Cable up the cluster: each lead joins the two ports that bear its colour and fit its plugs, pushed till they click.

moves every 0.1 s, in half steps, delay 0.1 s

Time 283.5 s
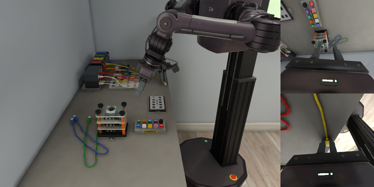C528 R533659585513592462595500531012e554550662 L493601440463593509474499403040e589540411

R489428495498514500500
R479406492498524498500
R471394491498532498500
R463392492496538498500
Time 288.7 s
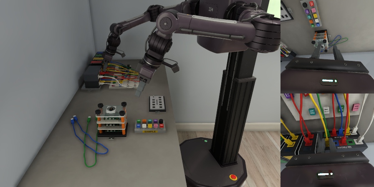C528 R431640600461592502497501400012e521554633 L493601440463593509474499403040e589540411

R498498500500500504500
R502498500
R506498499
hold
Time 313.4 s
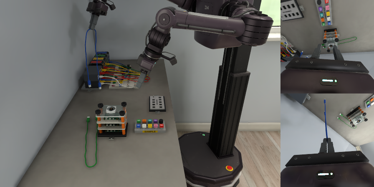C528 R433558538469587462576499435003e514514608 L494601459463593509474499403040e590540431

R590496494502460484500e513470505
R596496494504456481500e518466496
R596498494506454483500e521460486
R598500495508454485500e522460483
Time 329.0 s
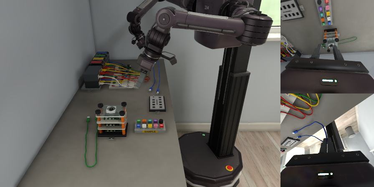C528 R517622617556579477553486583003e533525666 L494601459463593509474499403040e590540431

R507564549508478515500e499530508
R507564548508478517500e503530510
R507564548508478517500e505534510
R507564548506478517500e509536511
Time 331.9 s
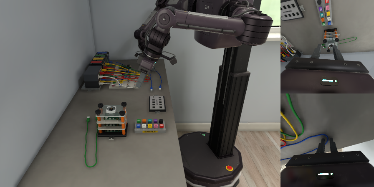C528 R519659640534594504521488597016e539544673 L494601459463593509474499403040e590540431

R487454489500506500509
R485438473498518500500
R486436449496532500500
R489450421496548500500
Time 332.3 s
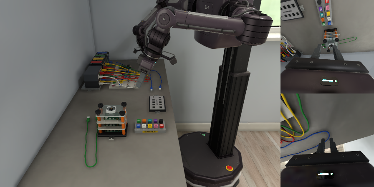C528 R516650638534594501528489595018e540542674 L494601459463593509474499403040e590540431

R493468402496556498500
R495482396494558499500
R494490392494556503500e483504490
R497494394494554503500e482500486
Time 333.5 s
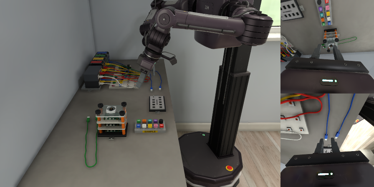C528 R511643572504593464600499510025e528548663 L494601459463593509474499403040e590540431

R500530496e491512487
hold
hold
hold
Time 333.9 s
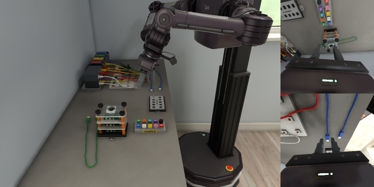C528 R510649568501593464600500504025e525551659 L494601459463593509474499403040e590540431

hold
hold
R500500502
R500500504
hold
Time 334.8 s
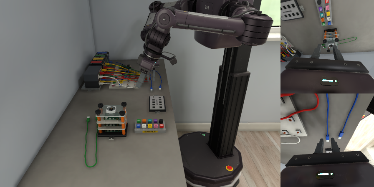C528 R511650568501593463600500502025e525551659 L494601459463593509474499403040e590540431

R504532481494510501500
R502534480494510501500
R502532482496506500500
R502526486
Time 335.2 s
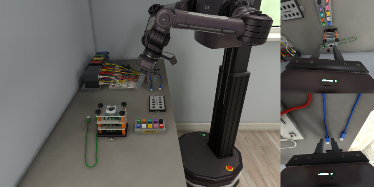C528 R511656564498592460600500496025e525555657 L494601459463593509474499403040e590540431

R503518494
R502510500
R502504502
R502504502500500500475
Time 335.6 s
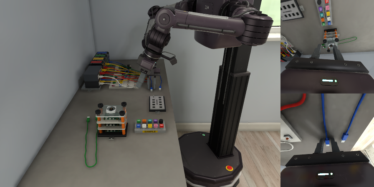C528 R511660563498591459600500496025e524558655 L494601459463593509474499403040e590540431

hold
hold
hold
hold
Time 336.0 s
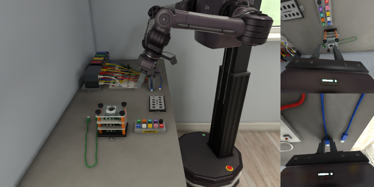C528 R511660563498591459600500496013e524558655 L494601459463593509474499403040e589540431

hold
hold
hold
R498484502
R496460504500502500500
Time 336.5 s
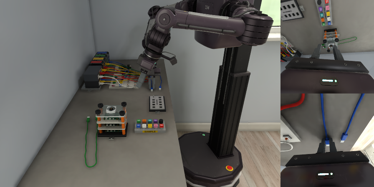C528 R511659563498591460600500496012e524558655 L494601459463593509474499403040e589540431

R500430514498506500500e513466527
R501408526498510500500e522454538
R498398536498514500500e536456550
R497398543496518500500e546456553
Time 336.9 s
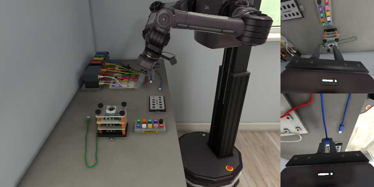C528 R510643566496591459600500490012e527551661 L494601459463593509474499403040e590540431

R492404555496522500500e561464560
R487412568496526500500e573472557
R485424580498530498500
R481434589498536500500
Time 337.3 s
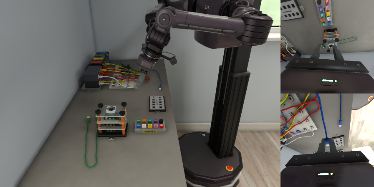C528 R508622580487590458596500472012e541543675 L494601459463593509474499403040e590540431

R478446597498538500500
R477454601498538500500
R475458601498540500500
R475462601500542502500
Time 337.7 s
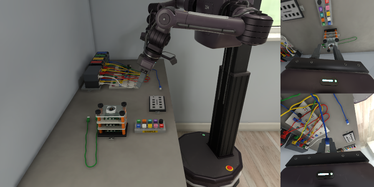C528 R503611601475589461584500446012e563542685 L494601459463593509474499403040e590540431

R473464604500542502500
R469470602500540500500e551514503
R463480603500540500500
R457490601500542500500
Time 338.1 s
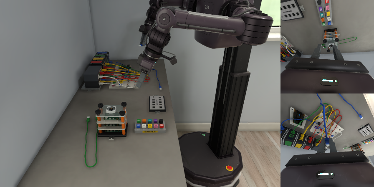C528 R496603624464589471563500422012e580544688 L494601459463593509474499403040e589540431

R452504600502542498500
R446514596502542498500
R441524591502540500500
R439532585502538498500
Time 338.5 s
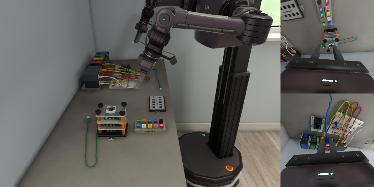C528 R484605646458589484535499406012e582544688 L494601459463593509474499403040e589540431

R436538581502536498500
R436542579502536498500
R436548573502532498500
R434556563502526498500
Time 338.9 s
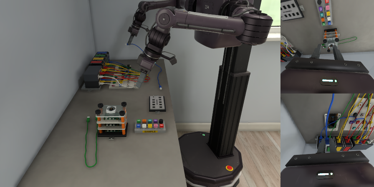C528 R470614664458590496508499400012e572542687 L494601459463593509474499403040e589540431

R434570541502518498500
R436582521502510498500
R445586508
R454580501
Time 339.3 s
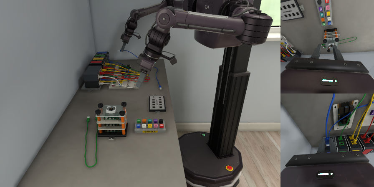C528 R455631673460592502495500400012e556543683 L494601459463593509474499403040e589540431

R468560497e447512472
R481540496
R491516495
R502506496
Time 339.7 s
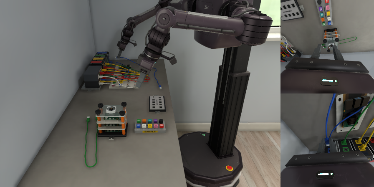C528 R449643674459591502495500400012e545546677 L494601459463593509474499403040e590540431

hold
R502498498
hold
R498498498
R483494494
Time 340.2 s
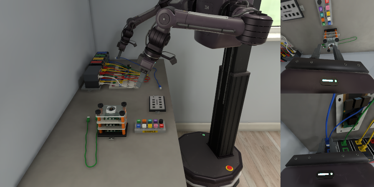C528 R448644673459591502496500400012e544546677 L494601459463593509474499403040e590540431

R467492492
R457494491500498500500
R461496494
R480496498
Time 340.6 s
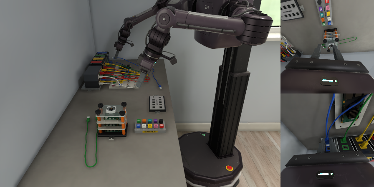C528 R442643672459591501496500400012e538547673 L494601459463593509474499403040e590540431

R496496500
hold
hold
hold
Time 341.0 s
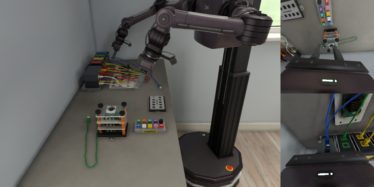C528 R438643672459591501497500400012e536547671 L494601459463593509474499403040e590540431

hold
R502498498
R504498498
hold
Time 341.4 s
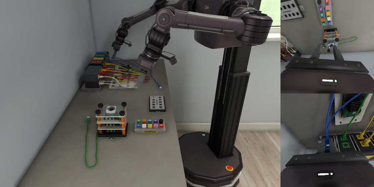C528 R438643672459591501497500400012e536548671 L494601459463593509474499403040e590540431

hold
hold
hold
R498498500
R494496501
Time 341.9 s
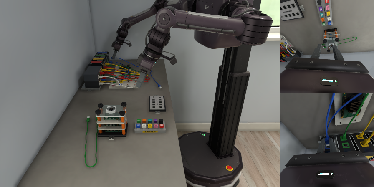C528 R438643672459591501497500400012e536547671 L494601459463593509474499403040e590540431

R492496501
R492496499
R492498499
R492498499
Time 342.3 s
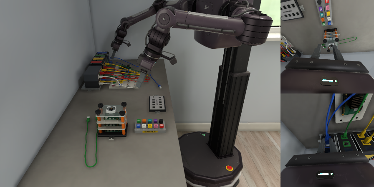C528 R436643672459591501497500400012e534548669 L494601459463593509474499403040e590540431

R492498499
R490498499
R486498500
R484498500
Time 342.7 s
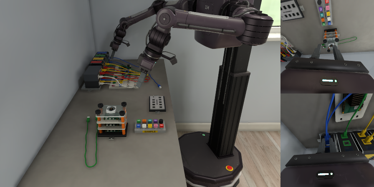C528 R435643672460592501497500400012e532549667 L494601459463593509474499403040e590540431

R484498500
R480498500
R476498501
R472498501
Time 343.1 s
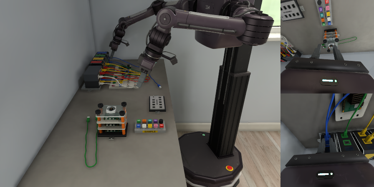C528 R434642672461592501497500400012e530549665 L494601459463593509474499403040e589540431

R470498501
R498502502500500500500
R498500500500500504500
R498500500
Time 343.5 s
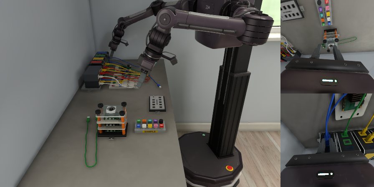C528 R433642672462592501496500400012e528550663 L494601459463593509474499403040e589540431

hold
hold
hold
hold
R500498498500500504500
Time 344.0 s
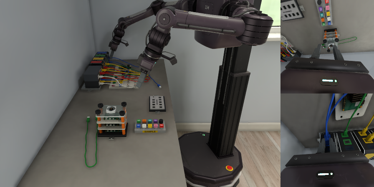C528 R433643672461592501497500400012e529549664 L494601459463593509474499403040e589540431

R504498498
R506498499
hold
hold
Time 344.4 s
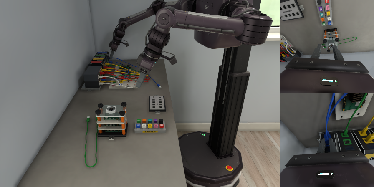C528 R433643672460591502497500400012e531549666 L494601459463593509474499403040e590540431

R506498497500500500510
R506498497500500500505
hold
hold
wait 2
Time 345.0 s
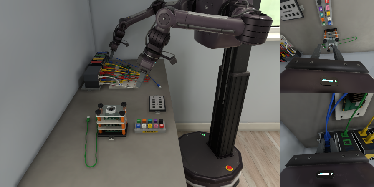C528 R433643672460591502496500400017e531549666 L494601459463593509474499403040e590540431

R508486499
R516468498
R529450489500492500507
R547434471500478500500
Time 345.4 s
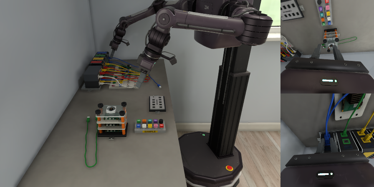C528 R435640672460591502496500400017e533547668 L494601459463593509474499403040e590540431

R563434451500462500500
R571446432498450500500
R576462419498444500500
R577476413500444500500
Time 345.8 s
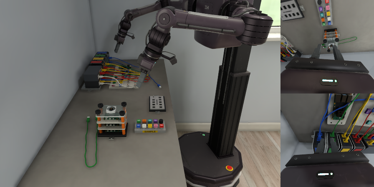C528 R447627662460591491523500403025e547543678 L494601459463593509474499403040e590540431

R579486409500446500500
R581492411500446500500
R583496413498448500500
R581498411498450500500
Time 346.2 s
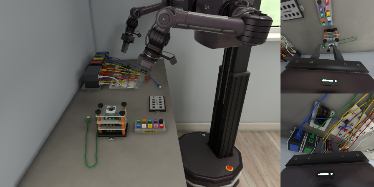C528 R466623640468591474564501423024e558542684 L494601459463593509474499403040e589540431

R581500411500450500500
R581500413500450498500
R581498413498450498500
R579498413498450500500
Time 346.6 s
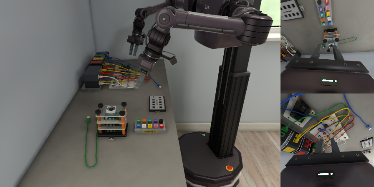C528 R484623621480591464588500453024e560542684 L494601459463593509474499403040e589540431

R581502413498450500500
R581506413500450500500
R579514415500452500500e456496483 Le498500500
R577526415500454500500e445496478
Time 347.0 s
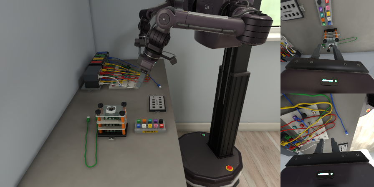C528 R501624602495591459599501489024e554542682 L494601459463593509474499403040e589540431

R574540420498458500500e438504470
R568552426498462498500e436514463
R560564437500468498500e433516457
R549574448500474500500
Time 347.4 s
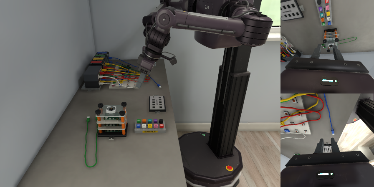C528 R515632586507591458598500517024e544544677 L494601459463593509474499403040e589540431

R533568466500484502500
R517554486
R506534499498500500500
R502514504
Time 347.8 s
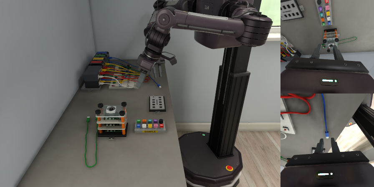C528 R522647578513591460595500530024e534549669 L494601459463593509474499403040e589540431

R500500502500500500500
hold
hold
R502510496
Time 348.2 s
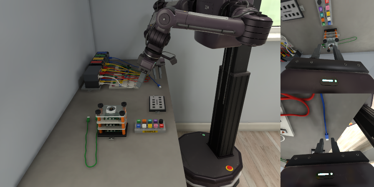C528 R523649578513591460595500531024e534550668 L494601459463593509474499403040e589540431

R503524490
R504532485502502502500
R504534483
R504530485
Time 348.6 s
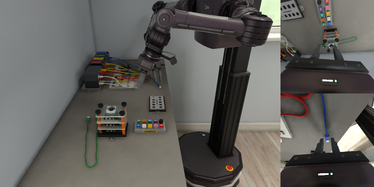C528 R523654576512591460595500530024e531552666 L494601459463593509474499403040e589540431

R505526487
R505518493
R502508500
R502504502
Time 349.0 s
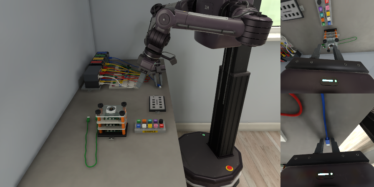C528 R523660573512591461595500530025e529556662 L494601459463593509474499403040e589540431

R502504502502500500475
hold
hold
hold
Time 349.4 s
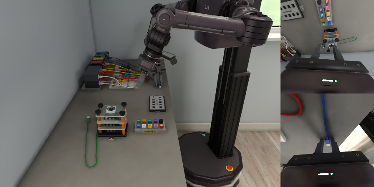C528 R523660573512591461595500530024e528556662 L494601459463593509474499403040e589540431

hold
hold
hold
hold
R502484502e498488502
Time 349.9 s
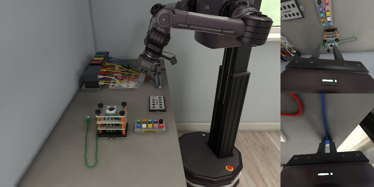C528 R523660573512591461595500530012e528556662 L494601459463593509474499403040e589540431

R500460502500502500500e503478510
R500428500498506500500e512470519
R502406500498510500500e521464530
R500394500498514500500e523464526
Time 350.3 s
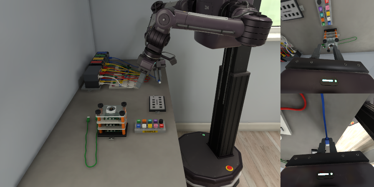C528 R523648573511591460596500526012e530551665 L494601459463593509474499403040e589541431

R498390500498518498500e525462527
R494388503496520498500e529466527
R490388505496524498500e535466528
R481390512494530499500
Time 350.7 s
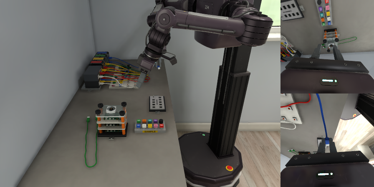C528 R522624573505590457599501512012e537543672 L494601459463593509474499403040e589540431

R472394519492536499500
R463400526490544501500
R453404533490550501500
R444412538488554501500
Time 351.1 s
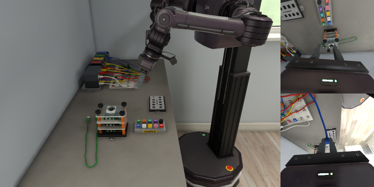C528 R513598579488587452597501477012e551538681 L494601459463593509474499403040e589540431

R436422541488558503500
R424436542490562505500
R412452542492566505500
R402474539496568504500
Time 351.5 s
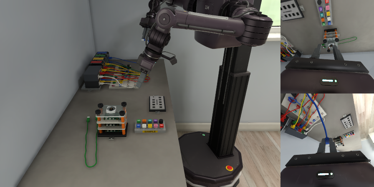C528 R499585587466583455580500440012e557538683 L494601459463593509474499403040e589540431

R397496533498566502500
R396520525500560500500e431478461
R398538521502554500500
R403550517504550498500
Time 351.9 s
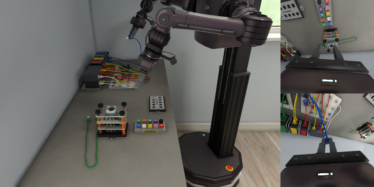C528 R476586594449582475543499410012e546535678 L494601459463593509474499403040e589540431

R413564511503544494500
R420576505503536492500
R428584500503528492500e437508436
R437592495501522490500 Le496498500
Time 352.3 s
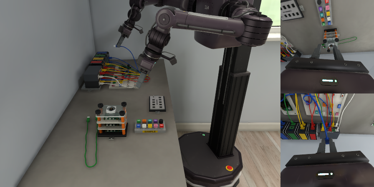C528 R456600596449585493513499401012e531535666 L494601459463593509474499403040e589540431

R445596490501516490500
R451600489501514488500
R453602489501512488500
R459598492501508492500
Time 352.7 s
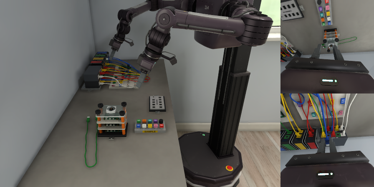C528 R443621594456590500499499400012e520539653 L494601459463593509474499403040e590540431

R469592495500504496500
R482570498500500498500
R492548501
R498524502
